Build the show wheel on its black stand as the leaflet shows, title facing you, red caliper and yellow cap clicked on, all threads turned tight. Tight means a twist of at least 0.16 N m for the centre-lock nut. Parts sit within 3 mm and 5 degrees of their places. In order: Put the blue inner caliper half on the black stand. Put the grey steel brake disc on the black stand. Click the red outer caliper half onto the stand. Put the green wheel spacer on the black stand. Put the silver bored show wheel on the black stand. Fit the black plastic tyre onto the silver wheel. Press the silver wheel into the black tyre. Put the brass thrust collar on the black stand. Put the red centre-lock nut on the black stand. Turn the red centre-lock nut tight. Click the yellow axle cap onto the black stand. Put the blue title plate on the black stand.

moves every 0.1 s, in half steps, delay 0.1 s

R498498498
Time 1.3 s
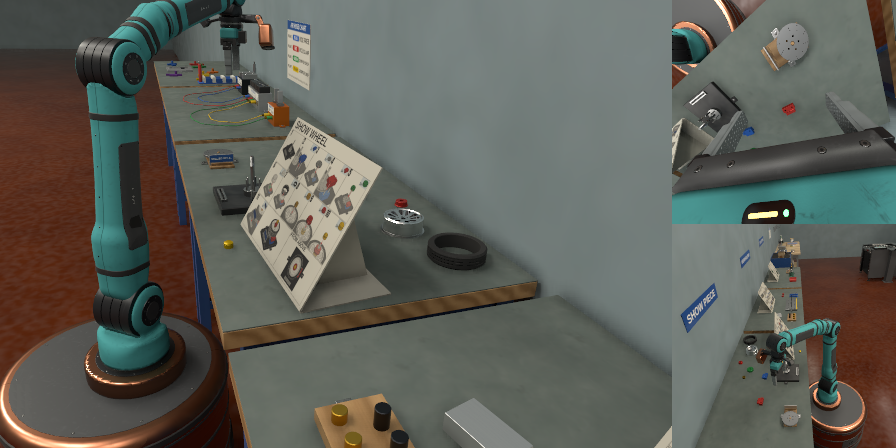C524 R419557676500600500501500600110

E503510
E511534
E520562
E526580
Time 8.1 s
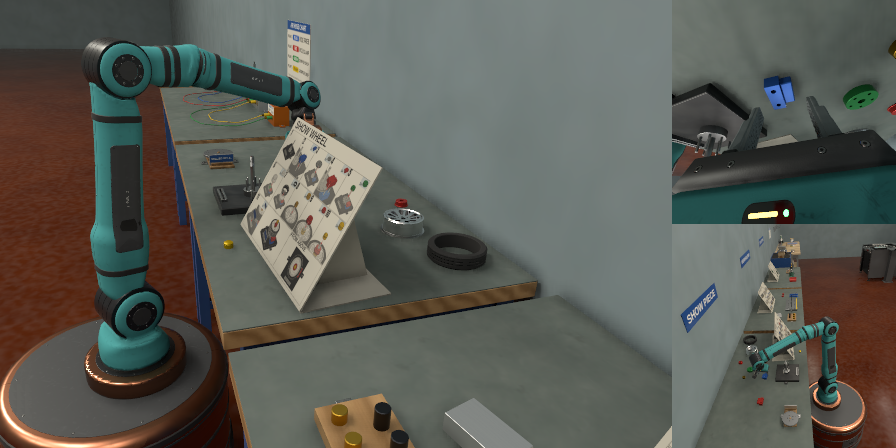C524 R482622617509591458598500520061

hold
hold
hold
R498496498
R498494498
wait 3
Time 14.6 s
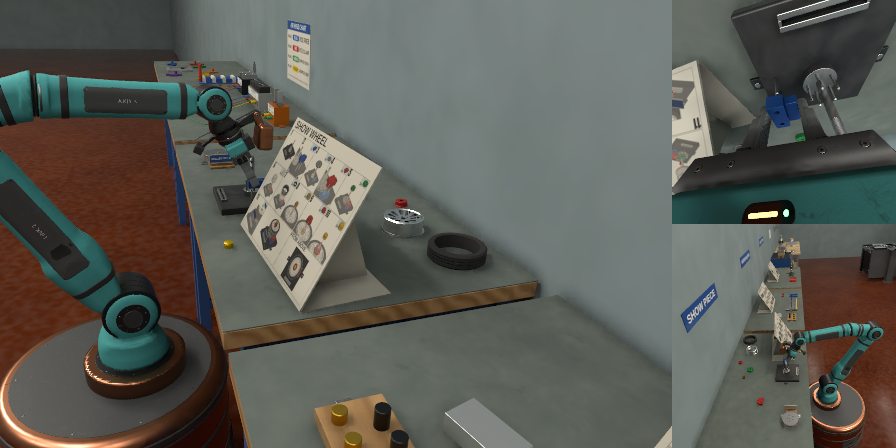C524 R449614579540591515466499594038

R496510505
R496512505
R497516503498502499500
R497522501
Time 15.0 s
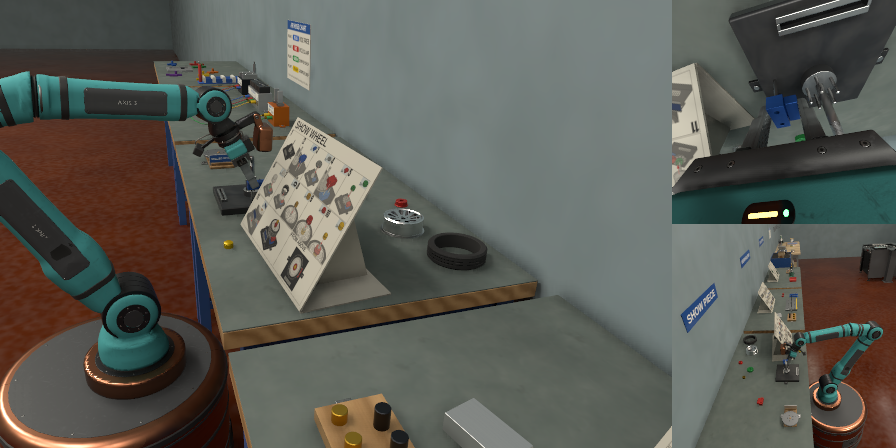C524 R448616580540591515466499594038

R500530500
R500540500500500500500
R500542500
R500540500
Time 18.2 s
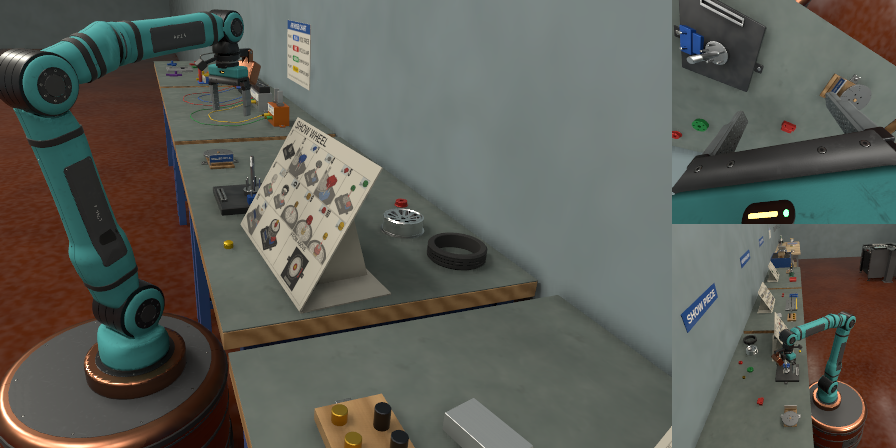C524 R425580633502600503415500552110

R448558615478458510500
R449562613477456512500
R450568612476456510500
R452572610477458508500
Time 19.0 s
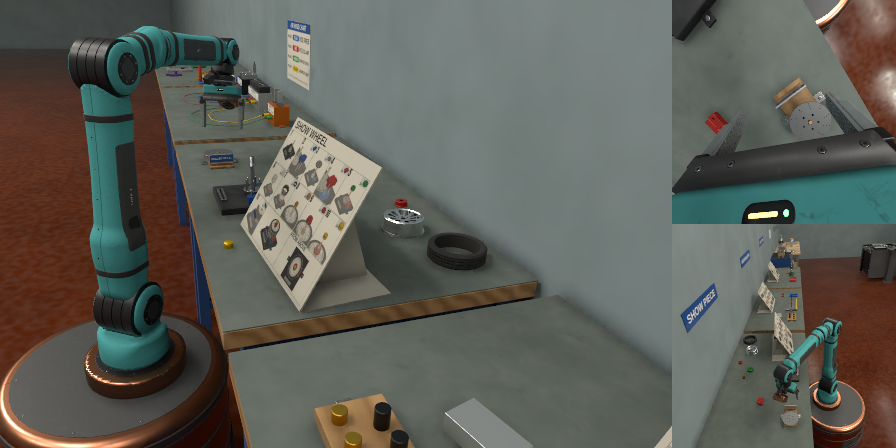C524 R410602669499597476400500507110

R460586594480464501500
R467582580482470500500
R474572561486476499500
R482550534
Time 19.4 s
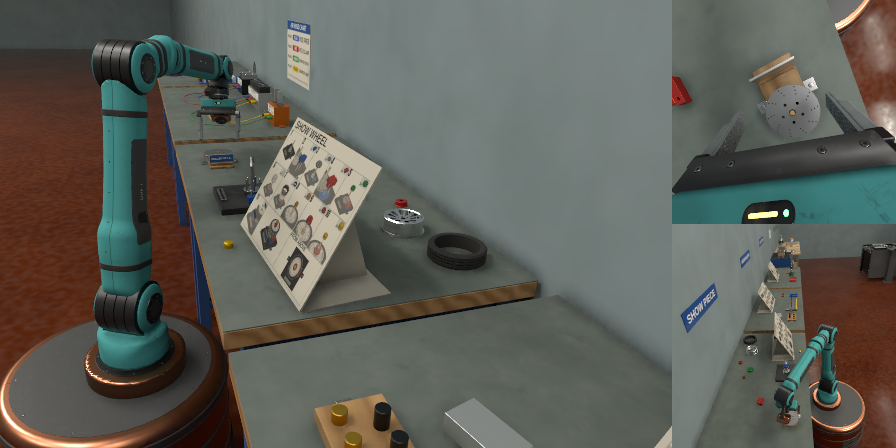C524 R403617685505593464401500487110

hold
R495508503
hold
hold
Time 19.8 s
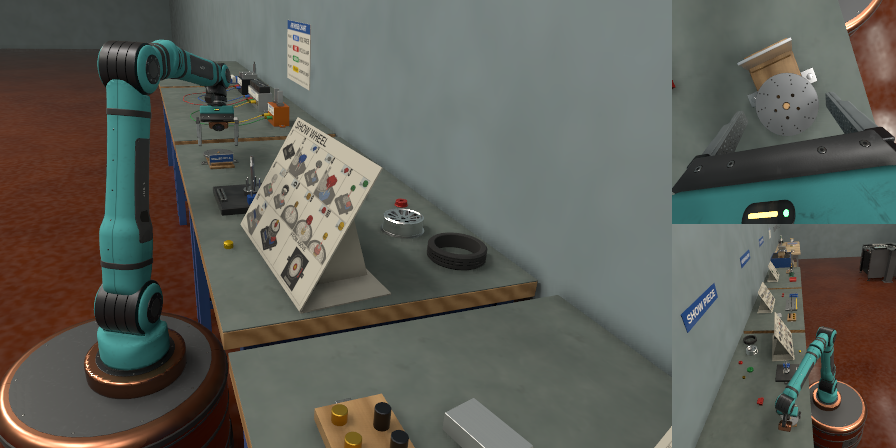C524 R402620687506593463401500483110

hold
hold
hold
R497496495
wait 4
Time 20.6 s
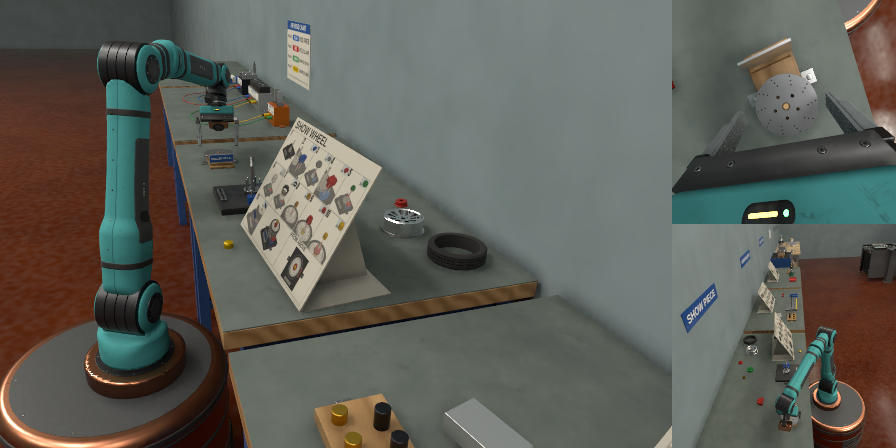C524 R402620687506593463401500484110

R496516499
R496534499
R496546501
R496544499
R496528499
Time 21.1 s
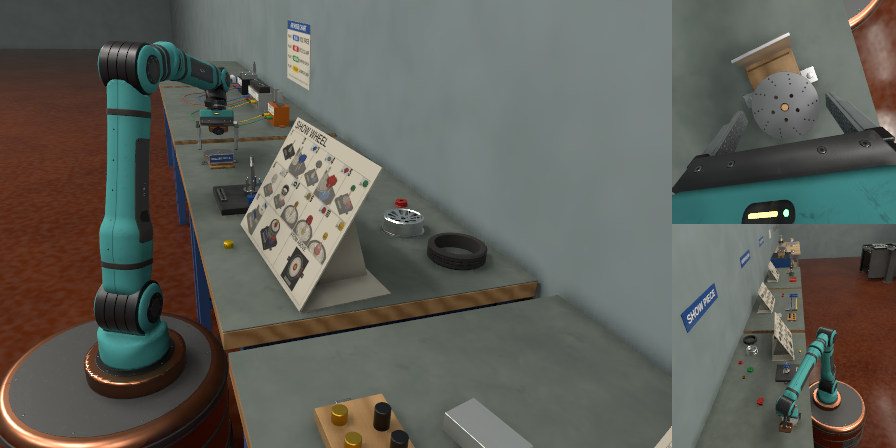C524 R402625687506593463401500484110

R498514498
hold
R498498498500500500478
hold
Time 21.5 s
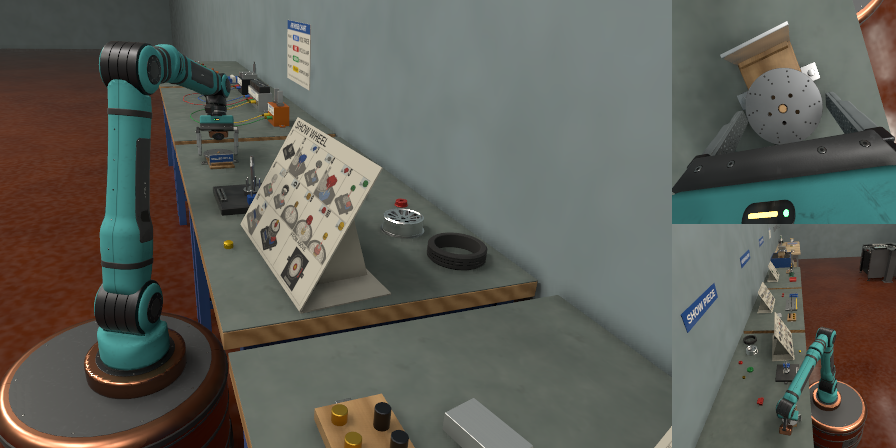C524 R402628687506593463401500484110

hold
hold
R498494498
R498480498
R498464498
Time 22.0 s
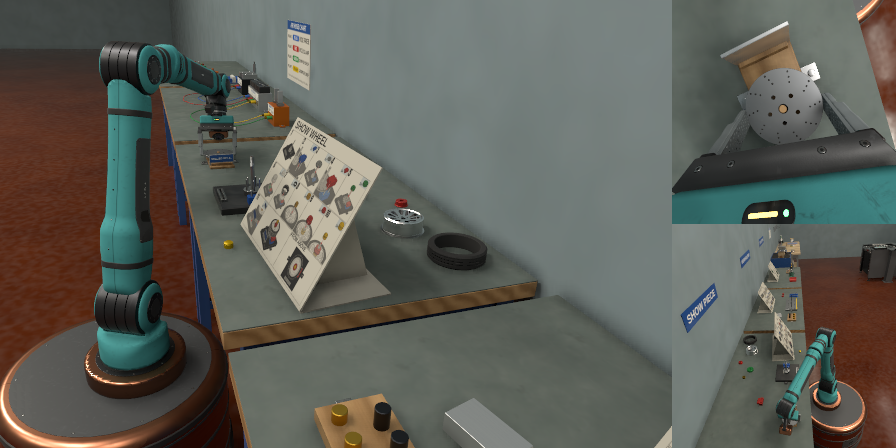C524 R402628687506593463401500484099

R498448498
R498446500
R498456500
hold
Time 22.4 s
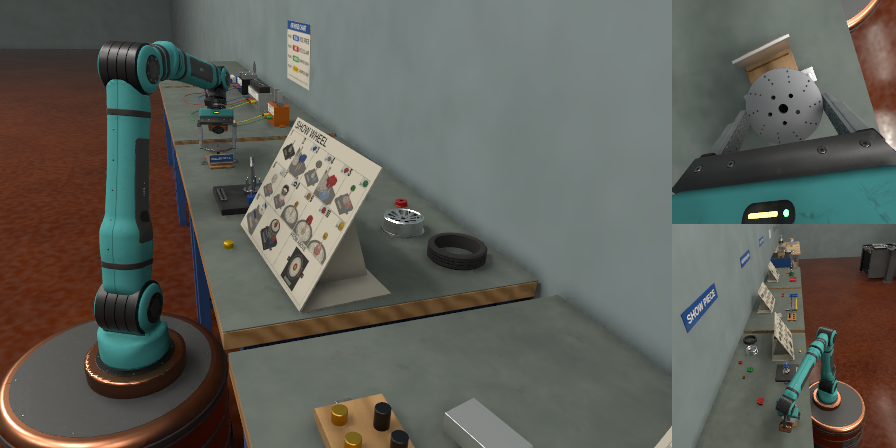C524 R402621687506593463401500484099

hold
hold
hold
R505470481500502500500
R514446462500504500500
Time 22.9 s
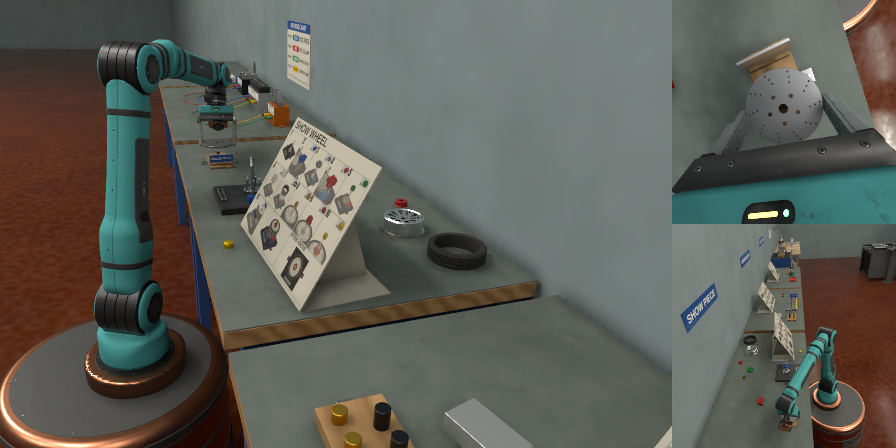C524 R402620687506593463401500484099

R530428432500506500500
R541428409500510500500
R549436390500512500500
R552446382500512500500
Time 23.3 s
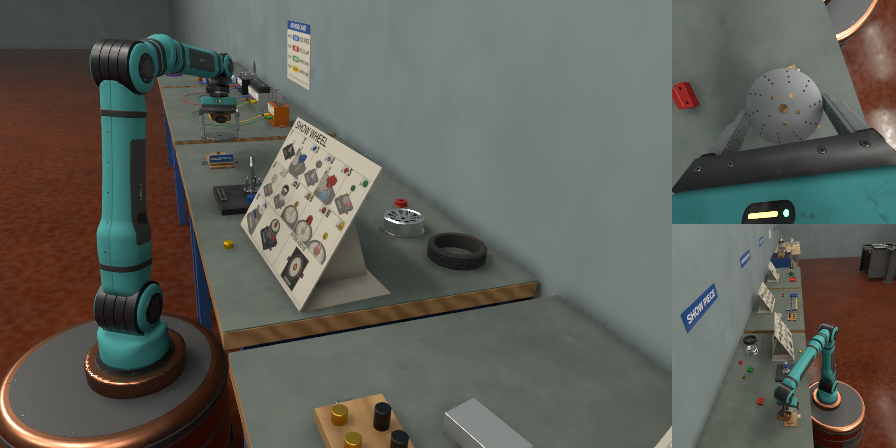C524 R407610677504593463401500488099

R552452379500512498500
R552458377498512498500
R555460376498514498500
R556464375498514500500
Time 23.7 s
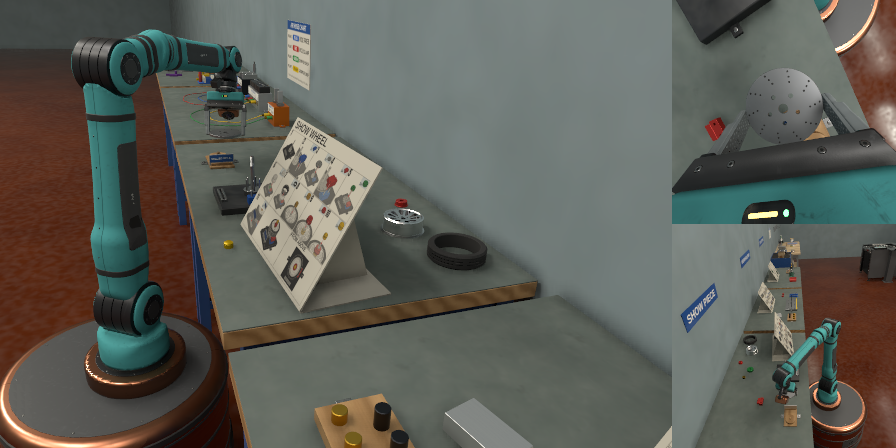C524 R416603658502593463400500494099

R556466374498514500500
R555470373498512500500
R557472372500512498500
R556474373500512498500
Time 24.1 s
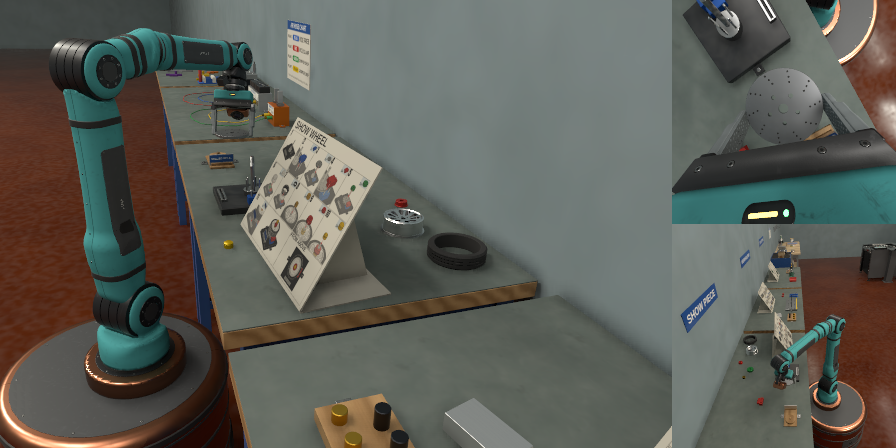C524 R426598635498593463400499503099

R556476372500514498500
R556480373498514498500
R558482372498514498500
R557486373498512498500
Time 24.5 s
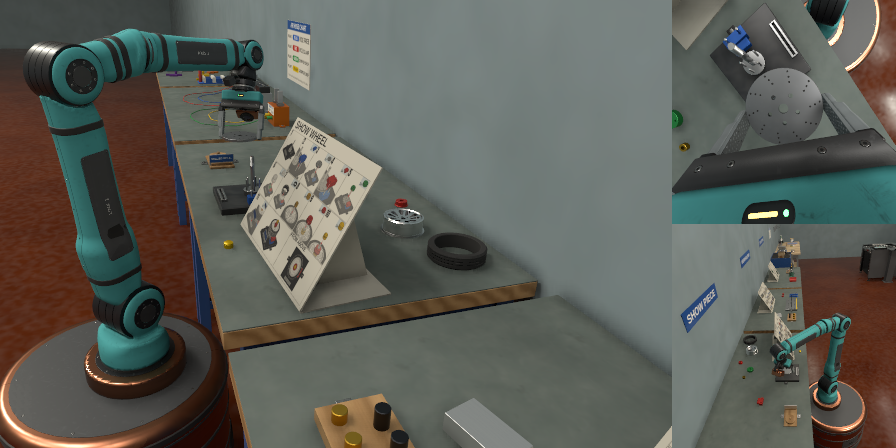C524 R434595618496593463400500510099

R555494375498512500500
R552504385498512500500
R538518412
R523528444500506498500
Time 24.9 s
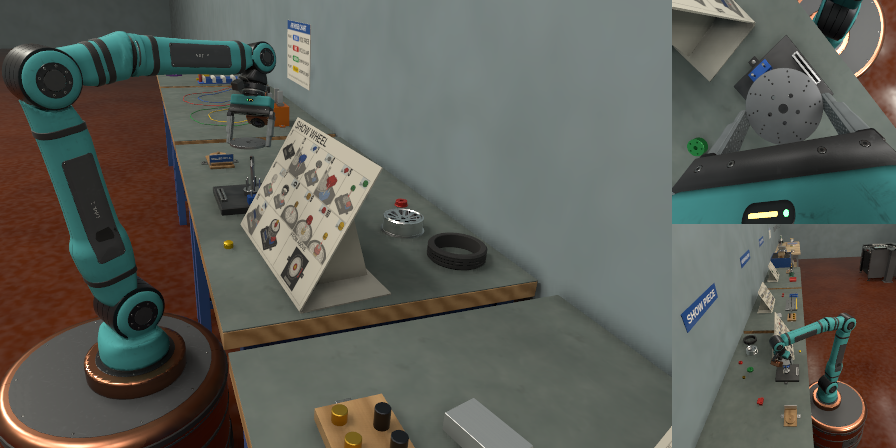C524 R443595599493593463401499517099

R510526474
hold
hold
hold
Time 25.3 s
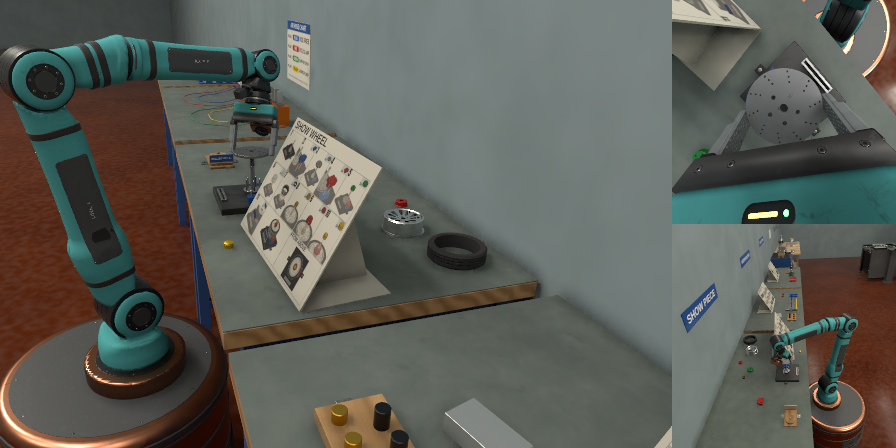C524 R445599594493593463402500518099

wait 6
R498502500
R498506500
R498512500
R498514500
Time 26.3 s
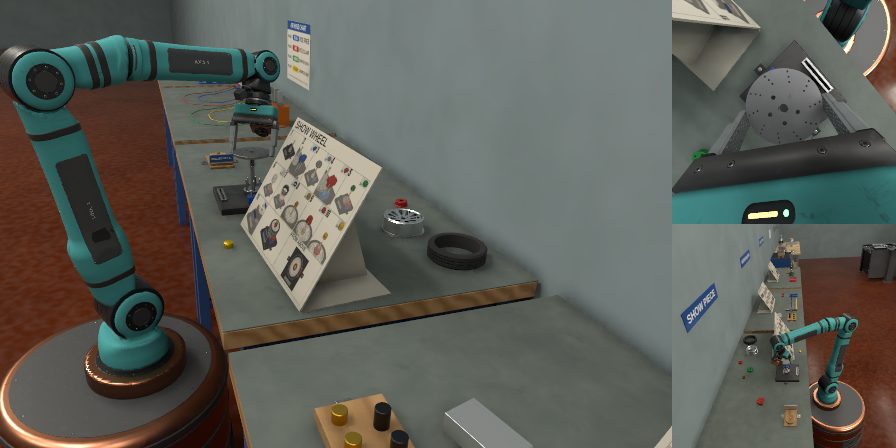C524 R445600594493593463402500519099

hold
hold
hold
hold
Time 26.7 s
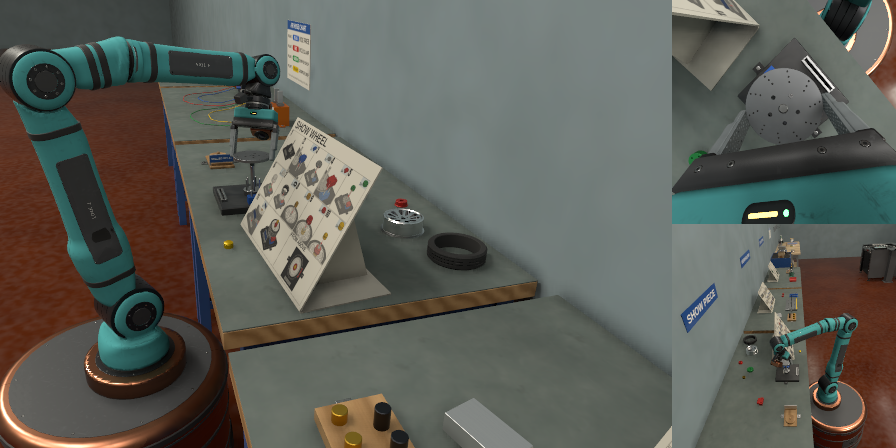C524 R445602594493593463402500519099

R498522498
R498548498
R498570498
R500572500
R498558500
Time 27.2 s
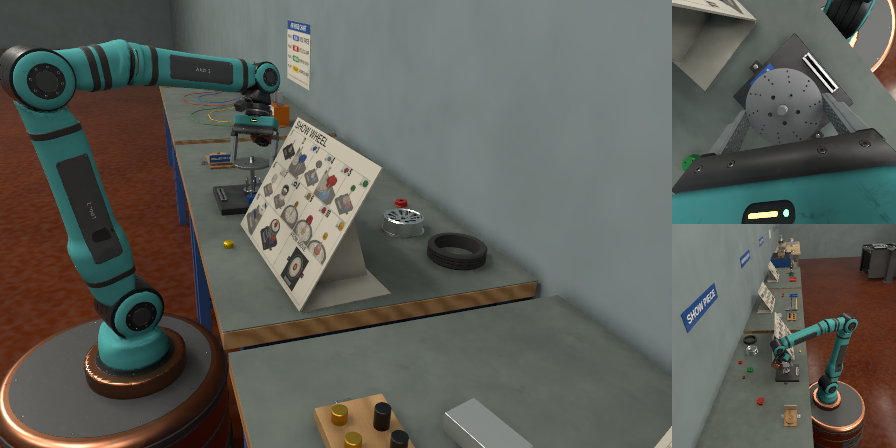C524 R445610594493593463402500519099

R498544500
R498536500
R498536498
R498538498
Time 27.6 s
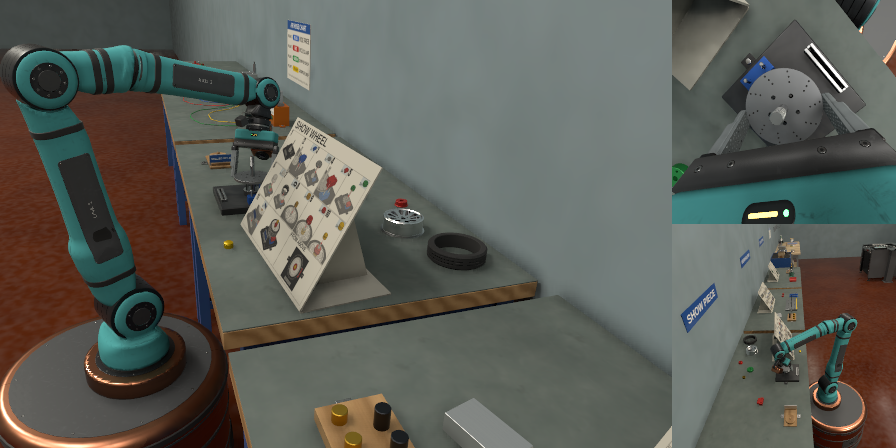C524 R445618594493593463402500518099

R498536498
R498524500
R498512500
hold
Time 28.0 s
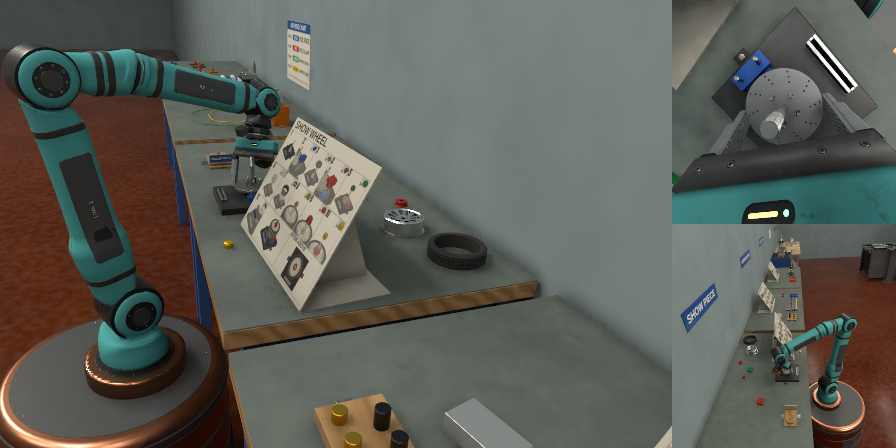C524 R445624594493593463402500519099

hold
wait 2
R500500498500500500511
hold
hold
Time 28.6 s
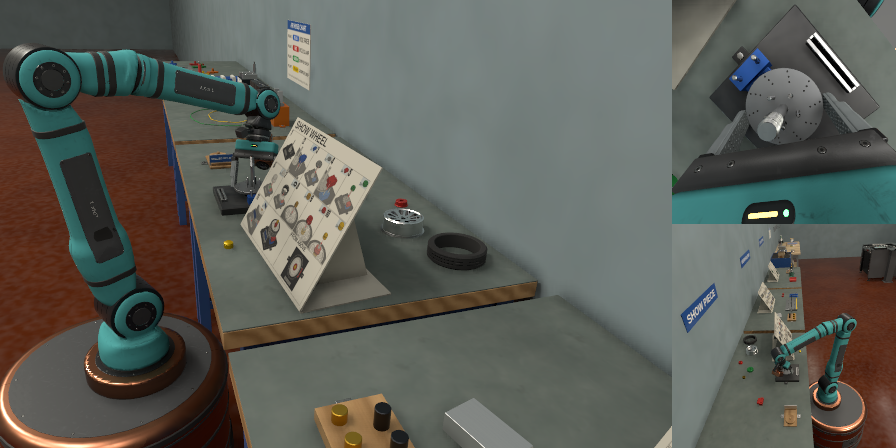C524 R445625594493593463402500518110

R498500498
R498482498
R498454498
R498422502500502500500
R499402506500508500500
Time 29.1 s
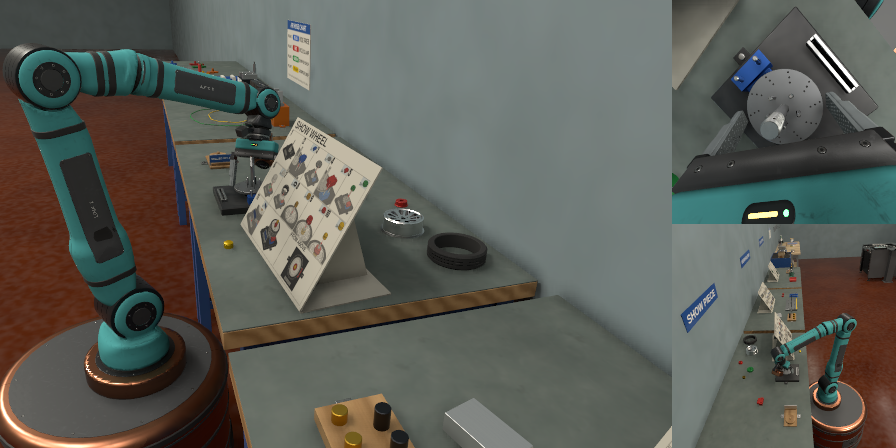C524 R445623594493593463402500518110

R501406526500528500500
R505430556498560500500
R510458586498588500500
R515480605497604503500
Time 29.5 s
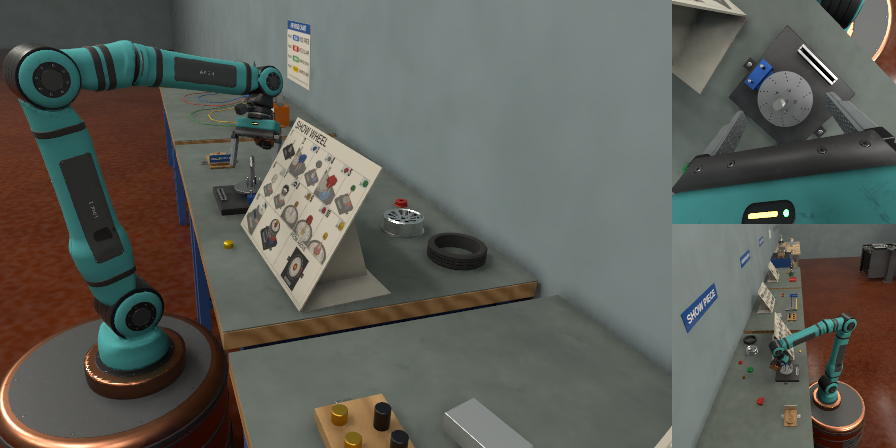C524 R446608599487593465407500536110

R514492610497610504460
R515498613499612503460
R516504613500612503460
R517506613500612503478
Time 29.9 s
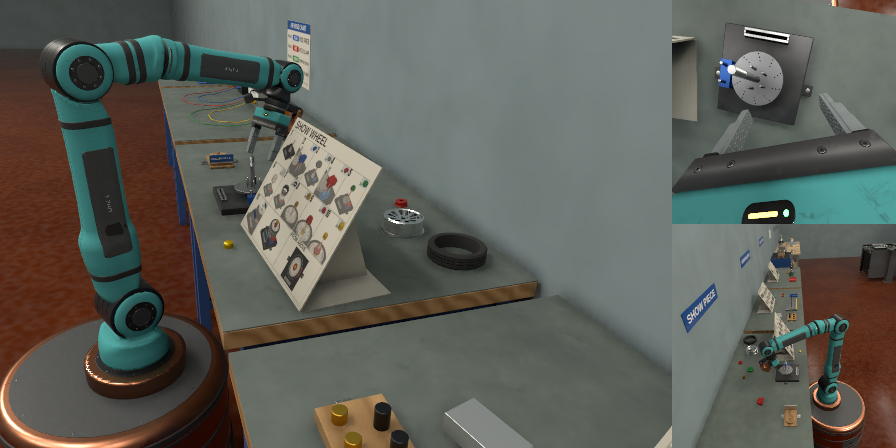C524 R448606614470592476438500578083

R520510615501612503500
R520512617501614503500
R522514617502614502500
R524516617502614502500
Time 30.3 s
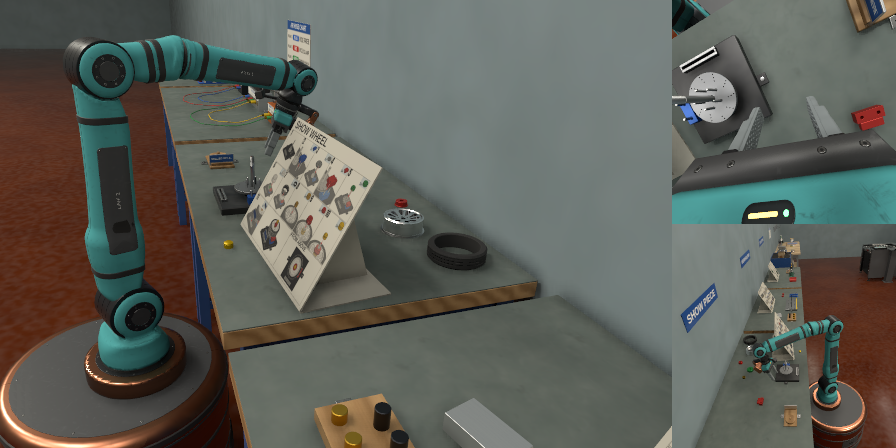C524 R452608633460592498495500600061

R527518616502614502500
R529524616502614501500
R529530614503614501500
R531536613504612499500
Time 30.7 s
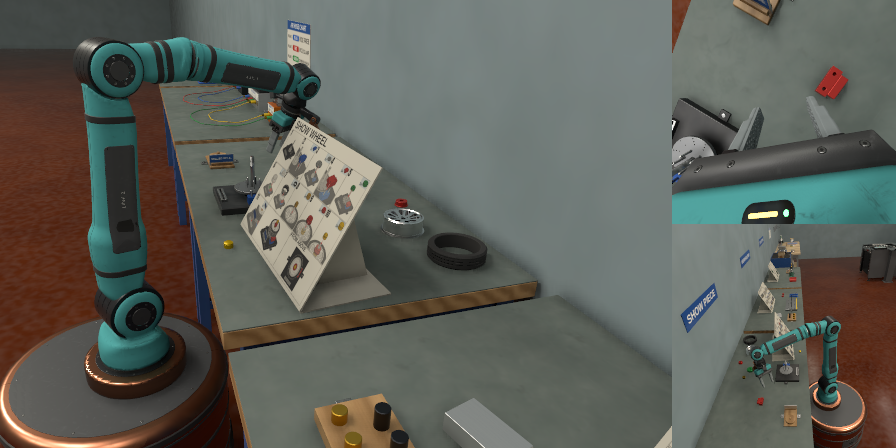C524 R456611652466591521555501584061

R529544601506602500500
R523550580506582499500
R518544552504556500500
R509528528503532499500
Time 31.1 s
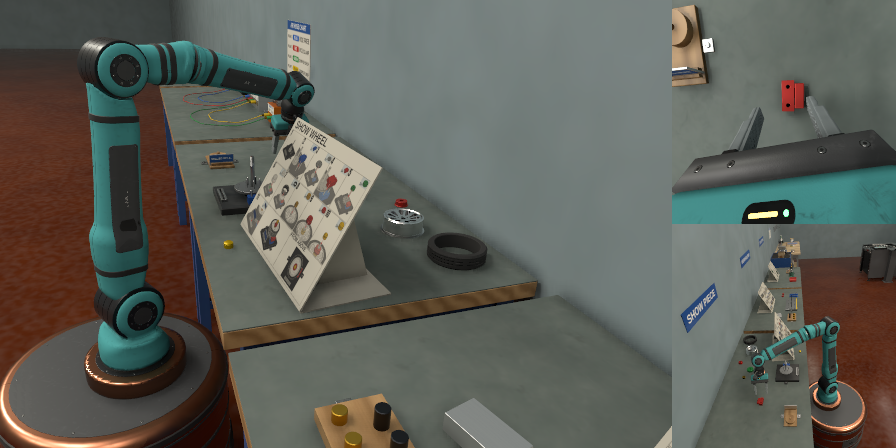C524 R461619670484591539593501537061

hold
R499502502
hold
hold
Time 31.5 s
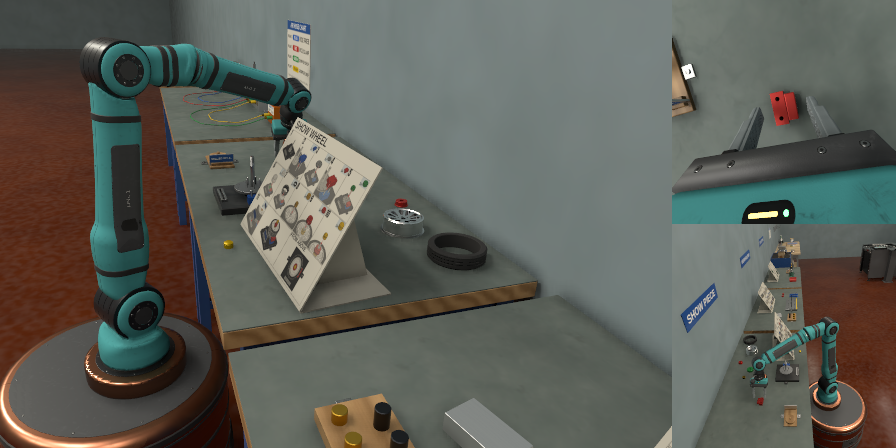C524 R462622672488591541596501528061

R496518499
R494534498
R494548498
R497546497
